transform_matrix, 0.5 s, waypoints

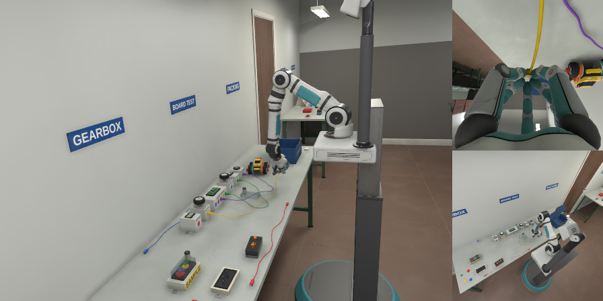R 412 -207 108, -7 -64 -77, 52 -68 52, 12, tips 0 -17 146, 18 -1 146, 7 9 143, -8 11 144, -12 -4 144. Base. Camera -27 1761 843, 37 -89 -28, -93 -36 -8
matrix: 0.852 0.519 -0.068 0.412 0.362 -0.680 -0.638 -0.207 -0.377 0.519 -0.767 0.108; gripper: 0.012; thumb: 0.000 -0.017 0.146; index: 0.018 -0.001 0.146; middle: 0.007 0.009 0.143; ring: -0.008 0.011 0.144; little: -0.012 -0.004 0.144
base: 0.000 0.000 0.000

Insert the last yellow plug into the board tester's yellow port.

matrix: 0.672 0.724 0.157 0.460 0.636 -0.455 -0.623 -0.142 -0.380 0.518 -0.766 0.133; gripper: 0.010; thumb: 0.000 -0.013 0.144; index: 0.012 -0.004 0.144; ring: -0.008 0.011 0.143
base: 0.000 0.001 0.000
